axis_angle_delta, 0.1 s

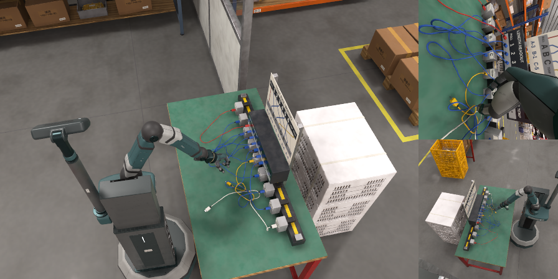R 127 -513 143, -38 -31 -88, 68 -74 -3, 17, tips 15 24 124, 15 69 126, 7 43 74. Base. Camera -952 -295 1874, 60 -7 -80, -14 -99 -2

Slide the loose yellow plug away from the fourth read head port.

position: 0.1 0.2 -1.0; rotation: -0.79 -0.62 0.00 0.5; gripper: 1.7; thumb: 0.0 0.0 0.0; index: 0.0 0.0 0.0; middle: 0.0 0.0 0.0
base: 0.0 0.0 0.0
